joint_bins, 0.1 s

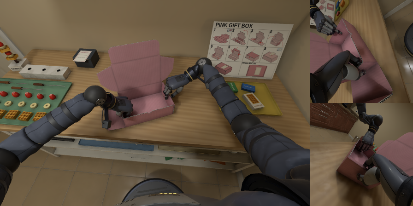R joints 40 23 -25 66 90 -93 -83, 537 -139 55, -5 33 -94, -18 93 33, 0, tips 16 37 123, 16 57 125, 6 48 64, -10 43 56, -22 42 51. L joints 43 36 -60 107 53 -70 -24, 478 95 29, 17 24 -96, -22 96 20, 0, tips 16 -41 124, 22 -53 125, 4 -54 124, -13 -49 121, -28 -51 109. Torso joints 720. Base. Head -8 54. Camera 114 -8 602, 59 -8 -81, -14 -99 0

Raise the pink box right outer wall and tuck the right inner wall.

128 128 128 128 128 128 128 1 128 128 128 128 128 128 128 128 128 128 128 128 128 128 128 129 128 128 129 128 127 129 1 128 135 130 129 124 130 128 126 129 128 126 128 128 127 128 128 128 128 128 128 128
